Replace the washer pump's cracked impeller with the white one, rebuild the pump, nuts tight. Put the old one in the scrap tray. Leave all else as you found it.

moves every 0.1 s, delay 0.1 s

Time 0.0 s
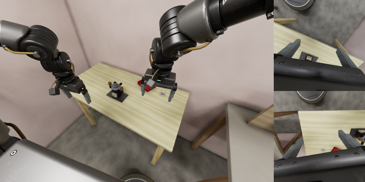C546 R519594326500600500405500532110e555493279 L423610337500600500405500532110e375512309

hold
B505500501
B518500504
B534500508
B546500511
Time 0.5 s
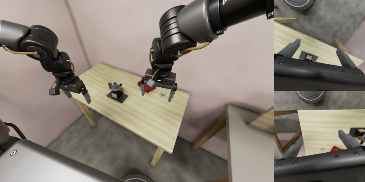C545 R520594327500600501405500532110e556493279 L423609338500600501405500532110e376513310

L502503507 B550501511
B546500511
B533500507
B516500503
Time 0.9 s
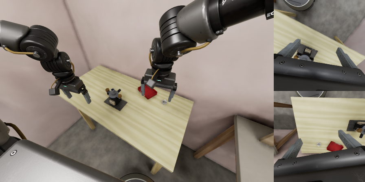C546 R519595325500600499405500532110e554492275 L422610336500600499405500532110e374512304

hold
hold
hold
hold
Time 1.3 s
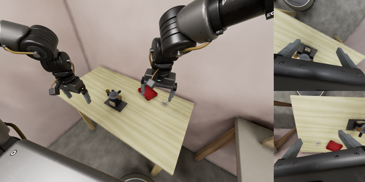C545 R519594326500600500405500532110e556493280 L423609337500600501405500532110e376512310

hold
hold
hold
hold
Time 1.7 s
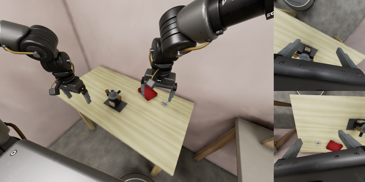C546 R519595326500600500405500532110e555493278 L422610337500600500405500532110e375512308

hold
hold
hold
L500500501
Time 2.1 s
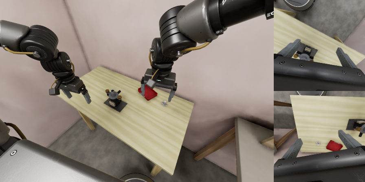C546 R519594326500600500405500532110e555493279 L423610337500600500405500532110e375512309

L499499500500501500500
L497498500501502499500
L494498501501502499500
L492497503501503499500e492500491
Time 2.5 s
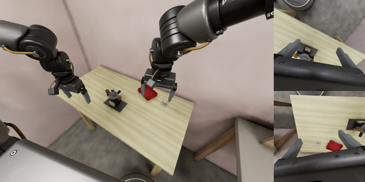C546 R519594326500600500405500532110e555493279 L422609337501600501406500533110e375512308

L490497503501504498500e492500490
L489497504502506498500e489501488
L488497503502507497500e487503486
L486497503502508497500e486505484
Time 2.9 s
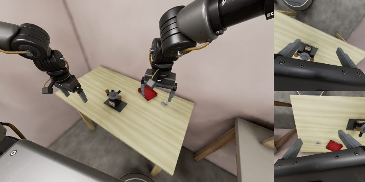C546 R519595326500600500405500532110e555493279 L417608339504600503409502540110e370514303

L485496504503509496500e484507482
L484497504503510496500e483509482
L484498504504511496500e482511481
L484500503504513495500e482513481
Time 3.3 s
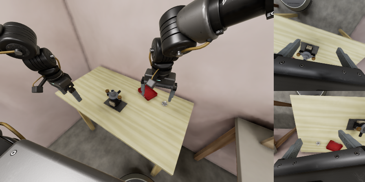C546 R519594326500600500405500532110e555493279 L412607340509599505414506550110e364516298

L485501503505514495500e481516480
L486503503505516494500e482519481
L488506503505517494500e482522483
L491507504506519493500e482526484
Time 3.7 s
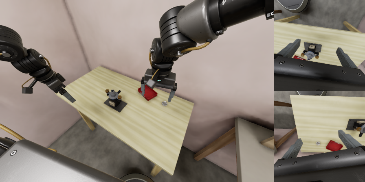C546 R519594326500600500405500532110e555493279 L406608342518598508426508567110e357522290

L494509504508521493500e484528486
L497511504509523492500e485529486
L501511505510524492500e488532491
L506512506511526492500e490534495
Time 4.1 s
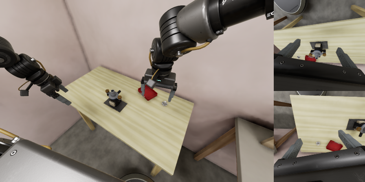C546 R519594326500600500405500532110e555493279 L404612343532594511449507586110e351532284

L511514508512527492500e492535499
L515515510514529493500e495536504
L519514512515531493500e497537509
L524512513517533493500e501536514
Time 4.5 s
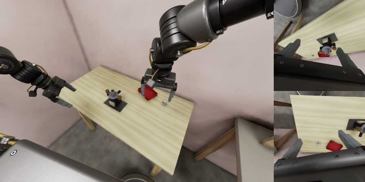C546 R519594326500600500405500532110e555493279 L409617346546588512485495599110e347546284

L528511514518533493500
L533509515521535494500
L535507516522535495500e510528524
L537505516523536496500e513522528
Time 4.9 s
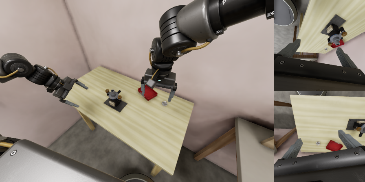C546 R519594326500600500405500532110e555493279 L420621352559581509528470591110e349559290

L538502517524538497500e517513532
L538501516525539498500e519507534
L536499515526540499500e521502535
L533500512526540500500e522500533
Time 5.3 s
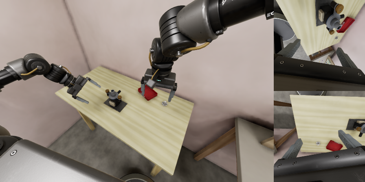C546 R519594326500600500405500532110e555492279 L434622358565576502564444553110e355566302

L527501510525539502500e522493532
L520503509524538504500e522489530
L513503510524538505500e522485526
L507504510522537506500e522485525
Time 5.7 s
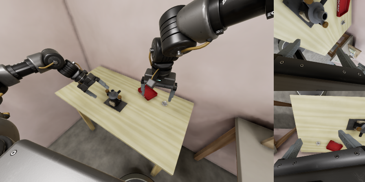C546 R519594326500600500405500532110e555493279 L444623362562578494578438495110e364564314

L501504511521536506500e520482522
L496503511520534507500e517481518
L491502512519532508500e516480515
L487500513517532509500e515478514
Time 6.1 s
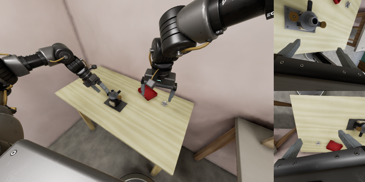C546 R519595326500600500405500532110e555493279 L444624366551585489568453443110e372557322

L483499514516531509500e517476512
L480498514514529509500e514478509
L478495514513528509500e513477507
L476495513512526509500e513478506
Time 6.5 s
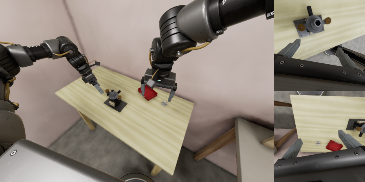C546 R519594326500600500405500532110e555493279 L438624372537593490542474413110e378549327

L475493513510525509500
L474492512509523509500
L473492512508521510500e509482502
L473492511507519509500e508482501
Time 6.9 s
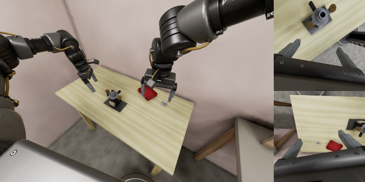C546 R519595326500600500405500532110e555493279 L428621377523597493513490401110e382541329

L475490510506518509500
L476490508504516508500
L477490507504514508500
L479491506503513507500
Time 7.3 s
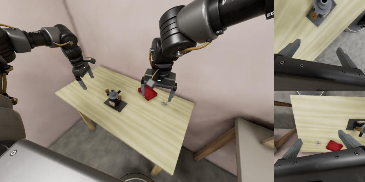C546 R519594326500600500405500532110e555493279 L418618381511599497490498401110e385535329

L481491506502511506500e505488499
L484492504501509505500
L487493504501507504500
L491495502501506503500
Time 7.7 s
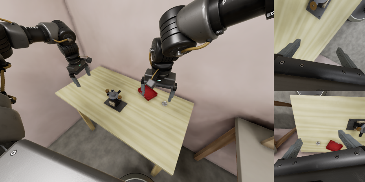C546 R519594326500600500405500532110e555493279 L411614383503600499476500403110e387531328

L493496502501504503500
L495498501
L498499500
hold
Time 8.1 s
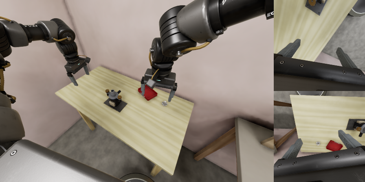C546 R519594326500600500405500532110e555493279 L408613384500600500472500404110e387530328

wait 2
R507500500500502500500 L505501501500502500460
R515500500500504500500 L512504502500504500460
R529500500500507500500 L523507504500507500460
R542500500500509500500 L533511505500510500500
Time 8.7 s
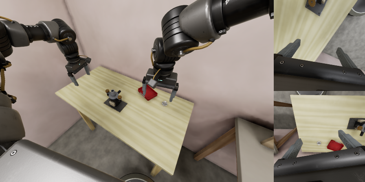C546 R522594326500600500406500534110e558492279 L410614384500600500469500405109e388530329

R553500500500512500500 L542515506500513500460
R559500500500514500500 L548519507500515500464
R560500500500514500500e547502494 L549523507500516500500
R560500500500514500500e552508495 L547526507500517500500
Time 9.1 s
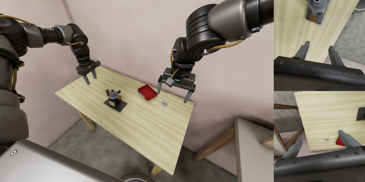C546 R540594326500600500412500548110e570491277 L425619386500600500455500411052e397532335

R560500500500515500500e554512494 L539528506501516499500
R561500500500515500500e552514492 L529529505501514499500
R560500500500514500500e546513490 L516524503500510499500
R560499500500514499500e544515490 L506517501
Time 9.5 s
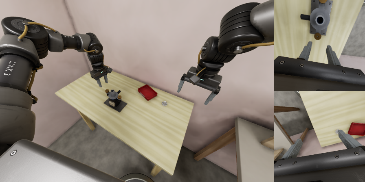C546 R563594325499600500423499564110e591495273 L440630388500600500437500422044e408537340

R560499500500515499500e540515489 L500508500500502500500
R559500500500515499500e538517489 L499503499
R555500500500513500500e530514489
R550500500500512500500e526514491
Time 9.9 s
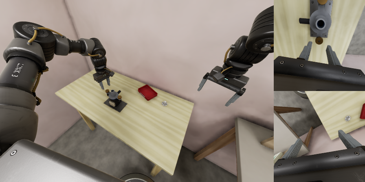C546 R587594325500600500437500578110e607501269 L442635389500600500433500426044e411540342

R537499500500509499500e519512494
R524500500500506499500
R510500500
hold
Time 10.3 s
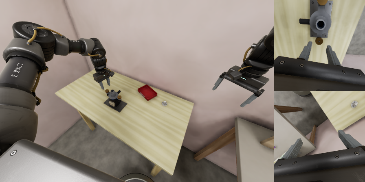C546 R602595325500600500447500585110e615506266 L442635389500600500433500426044e410539342

hold
hold
hold
L500506500500500500497
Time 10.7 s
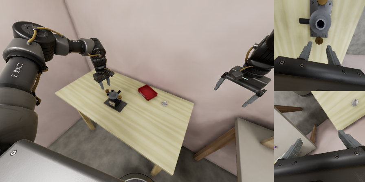C546 R603595325500600500448500585110e616506265 L442635389500600500433500426044e410539342

L500513500
R500500500 L500521500
L500525501
L500524500
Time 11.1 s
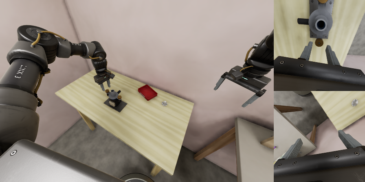C546 R603595325500600500448500585110e616506266 L442640389500600500433500426041e411542342

L500518500500500500473
L501509500
hold
hold
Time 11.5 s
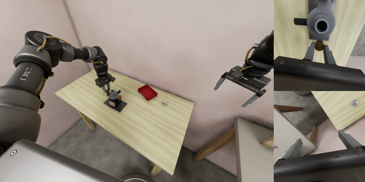C546 R603595325500600500448500585110e616506266 L442646389500600500433500426027e412547344

L500504500500496500500
L500504500500476500500
L500504500500452500500
L500504500500436500500
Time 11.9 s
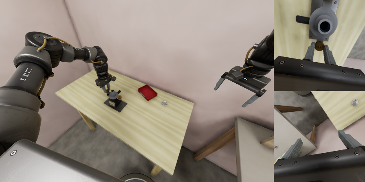C546 R603595325500600500448500585110e616506266 L442646389500600500448500415027e412547344

L500504500500432500500
L500503500500432500500e493510499
L501503500500432500500
L501503500500432500500
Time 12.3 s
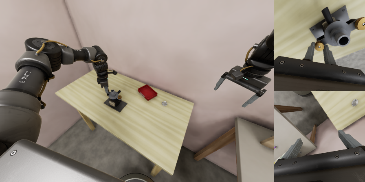C546 R603594325500600500448500585110e616506266 L442645389500600500533500406027e410551344

L501503500500432500500
L500503500500432500500e498509499
L500503500500432500500e497504500
L500503500500432500500e499499500
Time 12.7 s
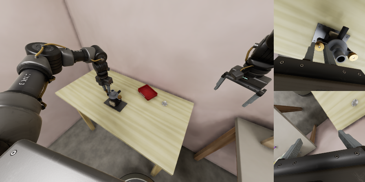C546 R603594325500600500448500585110e616506266 L442645389500600500594500467027e408555343

L500503501500432500500
L500503501500432500500e500500500
L500503501500432500500e500500500
L500503500500432501500
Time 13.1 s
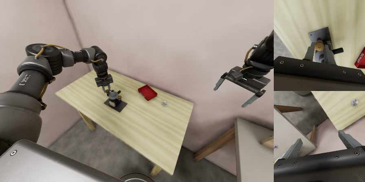C545 R603595325500600500448500585110e616506266 L442646389500600500585500553027e408556343

L500503500500432500500e501501500
Re500500501 L500503500500432500500
L500503500500433500500e501499500
L500503500500432500500e500502500
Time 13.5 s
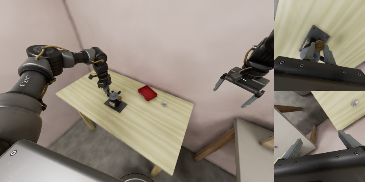C545 R603595325500600500448500585110e616506266 L442646389500600500511500599027e408556343

L500503500499433500500e501499501
L500503500499433500500e502500501
L500503500500433500500e502500500
L500503500500433500500e501500500
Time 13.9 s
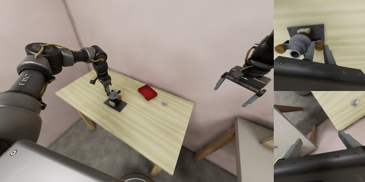C546 R603594325500600500448500585110e616506266 L442645389500600500429500570027e408555343

L500503500500433500500e500502500
L500503500500433500500
L500503500500440500510
L500503500500482499508
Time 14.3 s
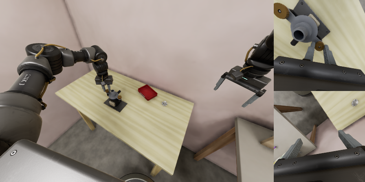C546 R603594325500600500448500585110e616506266 L442645389499600500401499490027e408556343

L500503500500528499500e499494500
L500500500500559500500
L501498499500566500500
L501499499500568500500
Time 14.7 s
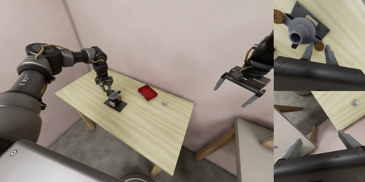C546 R603595325500600500448500585110e616506265 L442647389500600500403500525035e408556343

L500499500500567500500
L499500500500567500500e504486500
L500500500500567500500e503491500
L500500500500567500500
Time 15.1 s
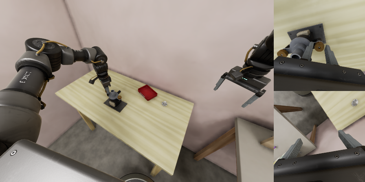C546 R603595325500600500448500585110e616506265 L442646389500600500459500591035e410551343

L500500500500567500500e499501500
L500500500500567500500
L500500500500567500500e499501500
L500500500500567500500e499502500
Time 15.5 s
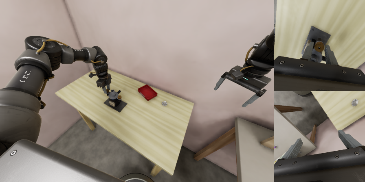C546 R603594325500600500448500585110e616506266 L442646389500600500546500589035e410550343

L500500499500567500500
L500500499500567500500e501498500
L500499500500567500500e500500500
L500500500500567500500e499503500
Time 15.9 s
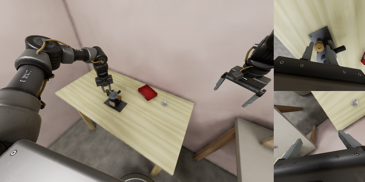C546 R603595325500600500448500585110e616506265 L442646389500600500598500520035e410550343

L500500500500567499500
L500501500500567499500e500501500
L500499500500568500500e500499500
L500500500500567500500e499502500
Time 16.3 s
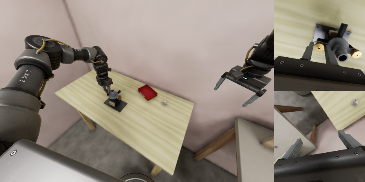C546 R603594325500600500448500585110e616506265 L442646389500600500577500436035e410550343

L500500500500568500500e500499500
L500500500500567500500e500500500
L500500500500567500500
L500500500500568500500
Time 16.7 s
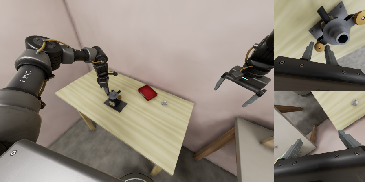C546 R603595325500600500448500585110e616506265 L442646389500600500498500400035e410550343

L500499500500563499500
L500499499500543500500
hold
hold
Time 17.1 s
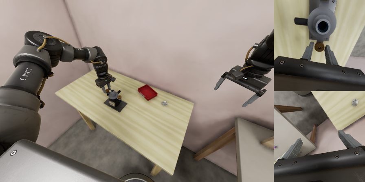C546 R603594325500600500448500585110e616506265 L442646389500600500433500426035e412547343

hold
L500500500500475500484
L500500500500450500500
L500500500500435500500
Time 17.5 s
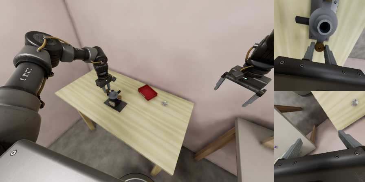C546 R603594325500600500448500585110e616506265 L442646389499600500448500415027e412547343

L500500500500433500500
L500500500500432500500
L500500500500433500500
L500500500501432500490
